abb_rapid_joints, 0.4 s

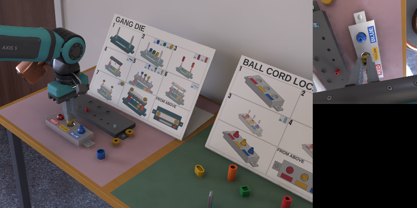R joints 16 -10 121 0 69 -89, 517 -131 56, 1 0 -100, -96 29 0, 10. Camera -413 -825 837, 77 35 -54, 43 -90 3
MoveAbsJ [16.2,-9.9,120.7,0.3,68.8,-89.5], vmax, fine, tool0;
g_MoveTo 9.6;

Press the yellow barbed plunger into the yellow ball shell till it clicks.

MoveAbsJ [16.2,-9.5,121.3,0.3,67.8,-89.5], vmax, fine, tool0;
g_MoveTo 0.0;
